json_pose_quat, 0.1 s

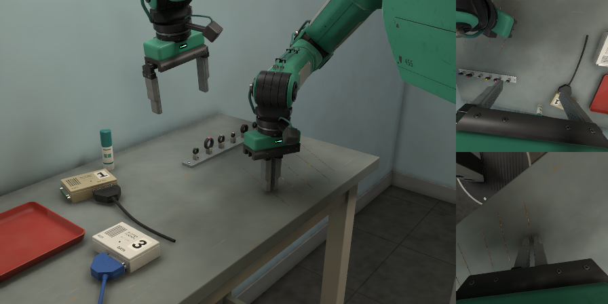R 294 -273 15, 1 1 -100, 98 20 1, 9. L 475 -304 215, -10 -14 -99, 86 49 -15, 110. Camera 631 625 499, -24 -89 -39, -97 26 1
{"right": {"position": [0.294, -0.273, 0.015], "rotation": [0.000, 0.630, 0.776, 0.006], "gripper": 0.009}, "left": {"position": [0.475, -0.304, 0.215], "rotation": [0.008, -0.498, -0.863, 0.085], "gripper": 0.110}}

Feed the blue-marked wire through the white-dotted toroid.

{"right": {"position": [0.294, -0.272, 0.012], "rotation": [0.001, 0.631, 0.776, 0.007]}}
